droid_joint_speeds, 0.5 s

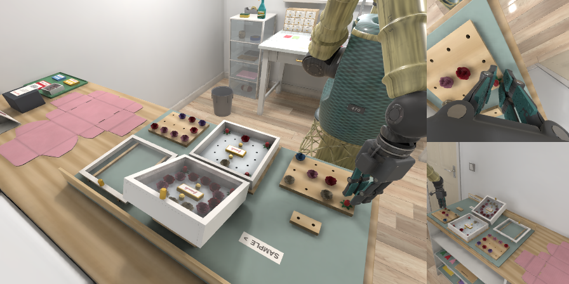R joints 151 -11 33 103 -16 -46 81, 646 125 64, 6 -5 -100, 59 81 0, 16. Torso joints 458. Base. Camera 1130 94 528, -56 -53 -64, -67 74 -4

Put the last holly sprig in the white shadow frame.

[-0.03, -0.01, -0.01, 0.01, -0.02, 0.04, 0.02, 0.86, 0.000, 0.000, 0.000, 0.000]
